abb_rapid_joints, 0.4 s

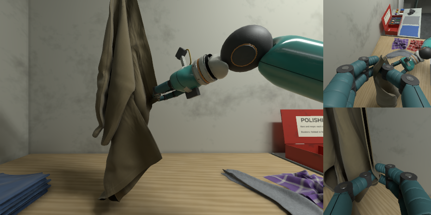R joints 65 43 -37 115 38 -51 120, 565 10 1150, 72 65 -25, 69 -72 11, 0, tips 0 -7 146, 12 4 147, -12 5 148. L joints 124 55 -53 50 -62 87 -127, 549 114 1473, 40 -72 -57, -91 -32 -24, 0, tips 0 6 146, 12 -5 146, -12 -5 148. Torso joints 482. Base. Head 0 0. Camera 198 0 1110, 100 0 0, 0 -100 0
T_ROB_R: MoveAbsJ [64.5,43.4,-37.1,114.8,38.4,-50.9,119.8], vmax, fine, tool0;
T_ROB_R: g_MoveTo 0.0;
T_ROB_R: Set_thumb [0.0,-7.5,146.4];
T_ROB_R: Set_index [11.5,4.2,146.6];
T_ROB_R: Set_middle [-11.5,5.3,147.6];
T_ROB_L: MoveAbsJ [124.3,55.1,-52.5,49.7,-62.3,86.8,-127.0], vmax, fine, tool0;
T_ROB_L: g_MoveTo 0.0;
T_ROB_L: Set_thumb [0.0,5.6,145.8];
T_ROB_L: Set_index [11.5,-4.7,146.5];
T_ROB_L: Set_middle [-11.5,-5.5,147.9];
Set_torso [481.8];
Set_base [0.0,0.0,0.0];
Set_head [-0.1,0.0];

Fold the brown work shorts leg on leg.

T_ROB_R: Set_thumb [0.0,26.4,123.1];
T_ROB_R: Set_index [11.5,-19.2,132.2];
T_ROB_R: Set_middle [-11.5,-22.6,130.9];
T_ROB_L: MoveAbsJ [124.4,55.1,-52.5,49.7,-62.3,86.8,-127.1], vmax, fine, tool0;
T_ROB_L: Set_thumb [0.0,-26.5,123.3];
T_ROB_L: Set_index [11.5,19.4,132.2];
T_ROB_L: Set_middle [-11.5,22.8,131.2];
Set_base [0.0,-0.3,0.0];
